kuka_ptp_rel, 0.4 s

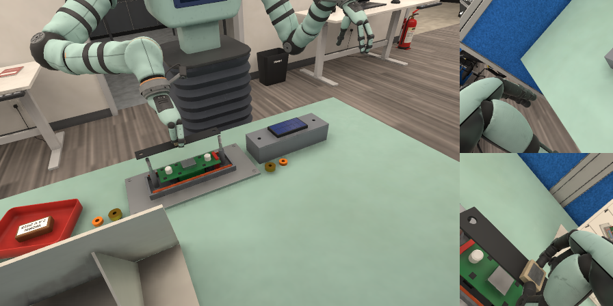R joints 37 54 -44 107 57 -82 78, 496 -239 961, -1 0 -100, 100 0 -1, 11, tips 14 23 90, 15 56 91, 5 38 53. L joints 17 17 18 128 75 -140 54, 414 329 1054, 0 0 -100, -100 0 0, 81, tips 13 10 103, 18 -89 104, 3 -90 105. Torso joints 358. Base. Camera 1010 -301 1293, -75 27 -60, 40 91 -9

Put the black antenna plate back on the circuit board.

R: PTP_REL {A1 1.01, A2 -1.92, A3 -0.60, A4 -1.45, A5 -0.53, A6 -0.68, A7 0.32}
R: GRIP(0.0)
L: PTP_REL {A1 0.00, A2 0.01, A3 0.04, A4 -0.08, A5 -0.04, A6 0.09, A7 -0.10}
